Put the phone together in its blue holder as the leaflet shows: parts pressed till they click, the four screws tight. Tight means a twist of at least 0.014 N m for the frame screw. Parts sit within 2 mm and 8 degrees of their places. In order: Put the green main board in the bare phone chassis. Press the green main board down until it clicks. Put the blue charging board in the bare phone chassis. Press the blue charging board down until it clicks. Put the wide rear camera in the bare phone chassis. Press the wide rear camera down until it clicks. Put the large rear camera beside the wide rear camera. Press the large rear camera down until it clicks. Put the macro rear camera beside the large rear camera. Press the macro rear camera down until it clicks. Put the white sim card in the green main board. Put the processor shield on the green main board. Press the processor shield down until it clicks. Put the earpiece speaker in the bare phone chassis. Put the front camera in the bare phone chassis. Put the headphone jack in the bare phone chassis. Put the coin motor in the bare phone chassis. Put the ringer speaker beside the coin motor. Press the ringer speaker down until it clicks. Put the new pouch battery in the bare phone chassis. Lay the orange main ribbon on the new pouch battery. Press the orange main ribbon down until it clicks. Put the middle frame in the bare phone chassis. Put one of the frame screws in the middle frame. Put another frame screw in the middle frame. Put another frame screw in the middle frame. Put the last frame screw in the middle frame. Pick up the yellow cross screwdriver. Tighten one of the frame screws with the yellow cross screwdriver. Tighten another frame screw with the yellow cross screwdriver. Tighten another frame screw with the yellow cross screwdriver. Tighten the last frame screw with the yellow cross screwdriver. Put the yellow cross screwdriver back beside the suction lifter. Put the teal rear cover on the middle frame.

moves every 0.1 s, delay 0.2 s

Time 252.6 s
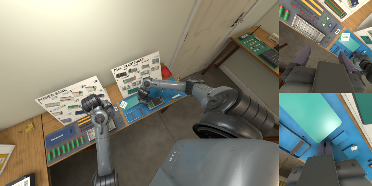C566 R508722324500600500508500600006e580630315 L446666285500600500561500579094e466639203 E448566

R508475496500471500500
R510480495500462499500e508480518
R512487494500458499500e507479518
R512492494500455500500
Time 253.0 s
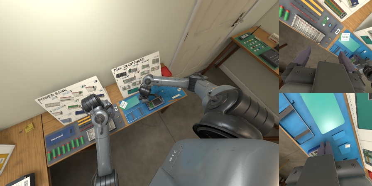C566 R511712323500600501469499595006e583624321 L446666285500600500561500579094e466639203 E448566

R513495493499452500500
R512497493499451499500
R512499494500451500500
R513500494500452500500
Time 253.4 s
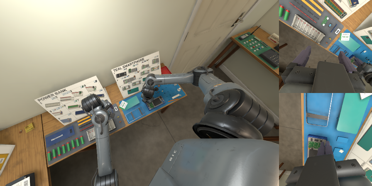C567 R517710320500600500409500542006e587617326 L446667285500600500561500579094e466639203 E448566

R513501493500453500500
R511504494500455500500
R510508495500460500500
R507512497500473500500
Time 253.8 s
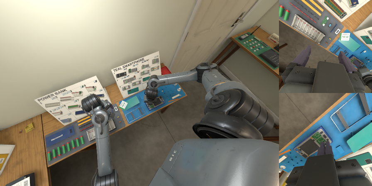C566 R522710317500600500402500482006e590612328 L446667285500600500561500579094e466639203 E448566

R504514498500485500500
R501510499
hold
R500500500500500500500
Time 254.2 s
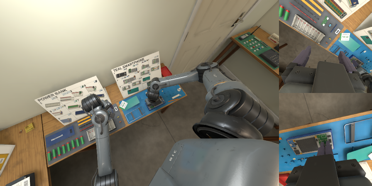C566 R524715316500600500411500455006e591613328 L446667285500600500561500579094e466639203 E448566

hold
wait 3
R500504500500499500500
R500508500
R500506499
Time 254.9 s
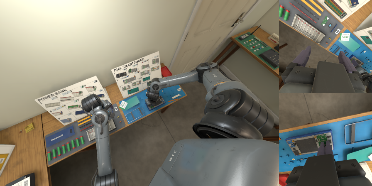C566 R524716316500600500411500455006e590613328 L446667285500600500561500579094e466639203 E448566

R500502499500500500506
hold
hold
hold
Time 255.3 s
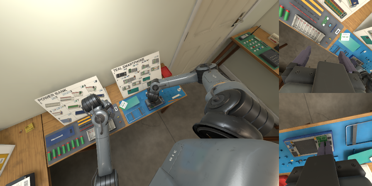C566 R524718316500600500411500454006e590614327 L446667285500600500561500579094e466639203 E448566

hold
hold
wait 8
R500495500
R499491499498500499500
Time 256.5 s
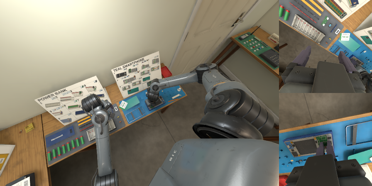C566 R524718316500600500411500454012e590614327 L446667285500600500561500579094e466639203 E448566

R497494498493500497500
R494499496489500495500
R495503496492500496500
R498506498497500498500
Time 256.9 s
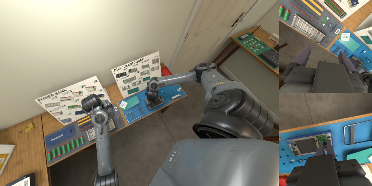C566 R522716315505599489411500454012e586615328 L446667285500600500561500579094e466639203 E448566

R502508499499500499500
R502509499
R502509498
hold
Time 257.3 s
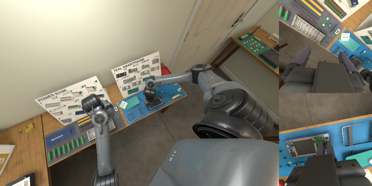C566 R522717315506599488411500454012e584616328 L446667286500600500561500579094e466639203 E448566

hold
R502501498
R503494500
R510488508500499500500
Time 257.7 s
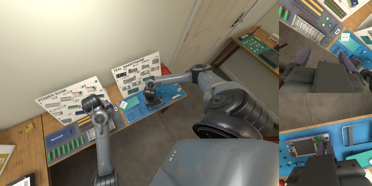C566 R523718318506599488411500454012e585618331 L446669288500600500561500579094e467641206 E448566

R518486519502498501505
R527492528503497502500
R533498534503497502500
R534502537503496502500
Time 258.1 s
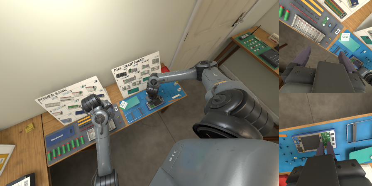C566 R532712324505599491413500451015e592609330 L446666285500600500561500579094e466639203 E448566

R534503537503496502500
R534505536503496502500
R533506535504496502500
R531510532504497502500
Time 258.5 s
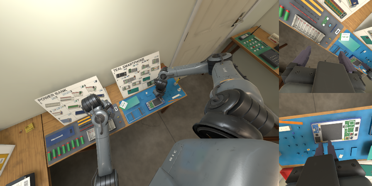C566 R545713338503600495415500447017e601598332 L446666285500600500561500579094e466639203 E448566

R527513528503498502500
R518515518502498502500
R509514509
R502509503
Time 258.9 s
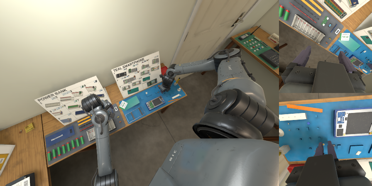C566 R557719350500600500418500443017e604595331 L446667285500600500561500579094e466639203 E448566

R500503501
hold
hold
hold
hold
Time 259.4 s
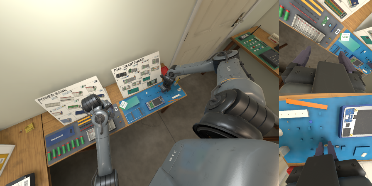C566 R557721351500600500418500443017e603596331 L446667285500600500561500579094e466639203 E448566

hold
R501504500
R501508500
R500509499500499500500
R499507499
R500504500500500500500
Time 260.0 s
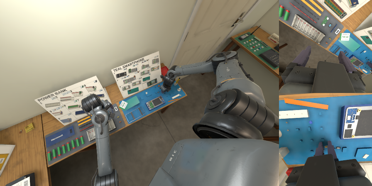C566 R557724351500600500418500443017e603598330 L446667285500600500561500579094e466639203 E448566

R500503501500500500493
hold
hold
hold
hold
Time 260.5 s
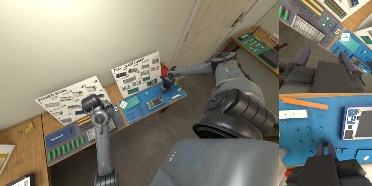C566 R557724351500600500418500442010e602598330 L446667285500600500561500579094e466639203 E448566

hold
hold
hold
hold
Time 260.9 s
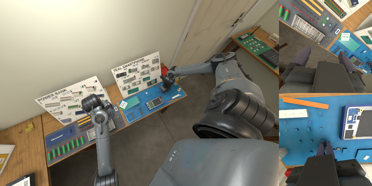C566 R557724351500600500418500442010e602598330 L446667285500600500561500579094e466639203 E448566

hold
R500503500500500500490
R500502500
hold
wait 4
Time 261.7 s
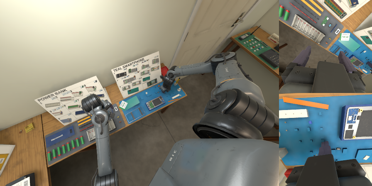C566 R557724351500600500418500442000e603598330 L446667285500600500561500579094e466639203 E448566

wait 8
R499501500
hold
R499500500
R499499500
R500497500
R500491500
R498486497500501500500
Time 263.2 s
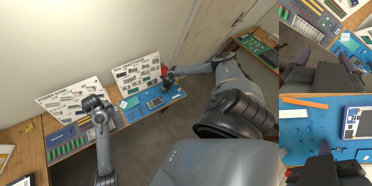C566 R557723351500600500418500442000e603598331 L446666285500600500561500579094e466639203 E448566

R491483487499502501500
R485483476499502502500
R479487468498503502500
R475492463498503502500
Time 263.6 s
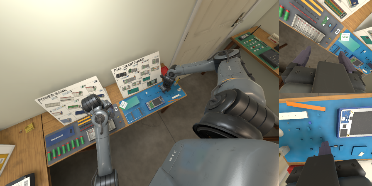C566 R554717347499600499417499444000e605593331 L446666285500600500561500579094e466639203 E448566

R472496461498503503500
R472498459498504503500
R472498459498504503500
R472498460498504503500
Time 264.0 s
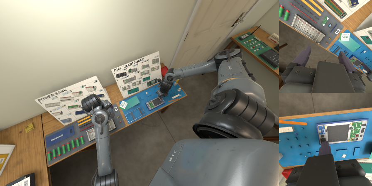C566 R543714331495600497415494448000e604597330 L446667285500600500561500579094e466639203 E448566

R473500461499504503500
R475502464499503502500
R483505475499502502500
R490507487
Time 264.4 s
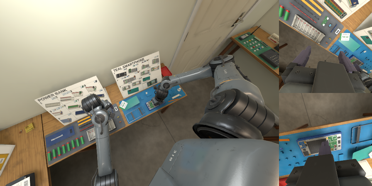C566 R530714311490599495412489454000e601605328 L446667285500600500561500579094e466639203 E448566

R497506494
hold
hold
hold
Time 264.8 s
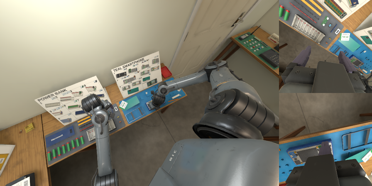C566 R528716307489599495412488455000e599608326 L446667285500600500561500579094e466639203 E448566

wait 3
R500503501
R500506501
hold
hold
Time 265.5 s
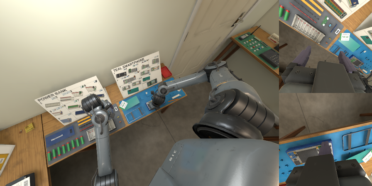C566 R528717308489599495412488455000e599609326 L446667285500600500561500579094e466639203 E448566

hold
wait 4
R499500500499500501500
R499500500499500502500
hold
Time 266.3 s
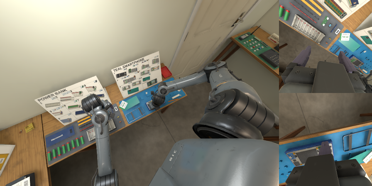C566 R527717308488599494412487455000e599609326 L446667285500600500561500579094e466639203 E448566

R500500499499500500510
R500500500499500500507
hold
hold
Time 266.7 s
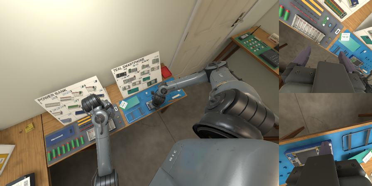C566 R527717308487599493412486455008e600609326 L446667285500600500561500579094e466639203 E448566

hold
hold
hold
hold
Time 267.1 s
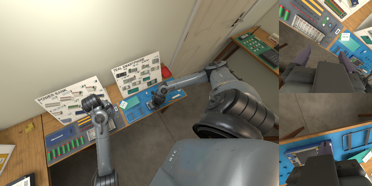C566 R527717308487599493412486455004e600609326 L446667285500600500561500579094e466639203 E448566

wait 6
R500498500501502500500
R500495500501506499509
R499496501500517498500
R498499503500529497500
R498500503501536496500
R497500503501538496500
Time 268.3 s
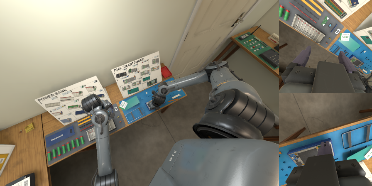C567 R527716308489599497403489479013e600609325 L446667285500600500561500579094e466639203 E448566

R497500504500539496500
R498500504499540496500
R498500504498540496500
R497500504498538496500
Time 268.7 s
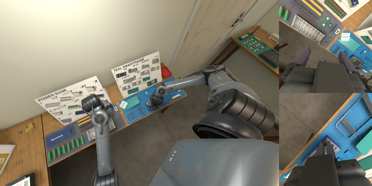C567 R526716310495600502407494537013e598615323 L446667285500600500561500579094e466639203 E448566

R497500503498530497500
R498500502499520498500
R500500501499510499500
hold
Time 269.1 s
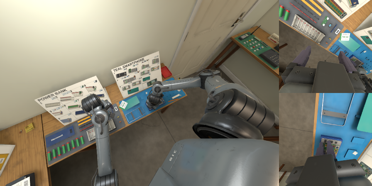C566 R525716311499600500431499572013e595619320 L446666285500600500561500579094e466639203 E448566

R501500500500501500500
hold
hold
hold
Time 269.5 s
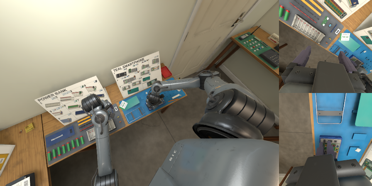C566 R525716311500600500436500577013e595620320 L446667285500600500561500579094e466639203 E448566

hold
R500505500
R500509500
hold
R500502500
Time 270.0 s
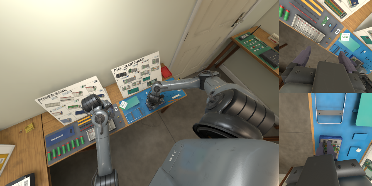C566 R525718311500600500436500576013e595620320 L446667285500600500561500579094e466639203 E448566

R500502500500500500495
hold
hold
hold
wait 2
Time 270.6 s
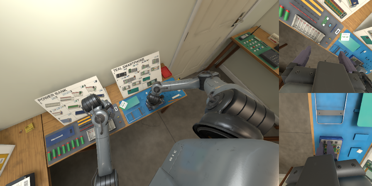C566 R525718311500600500436500576008e595620319 L446667285500600500561500579094e466639203 E448566

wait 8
R501501499
R501500499500501500500
R501500499500503500500
R501500498500506500500
R501500498500507500500
R501500498500508500500
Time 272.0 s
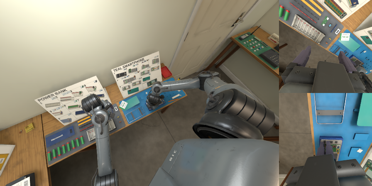C566 R525718311500600500438500579008e595620319 L446667285500600500561500579094e466639203 E448566

R501500498500508500500
R501500498500508500500
R501500498500508500500
R501500498500507500500
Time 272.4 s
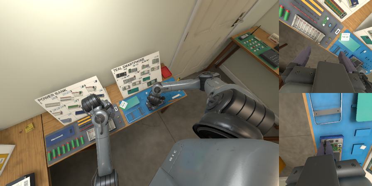C566 R526718310500600500448500585008e596621318 L446666285500600500561500579094e466639203 E448566

hold
hold
hold
hold
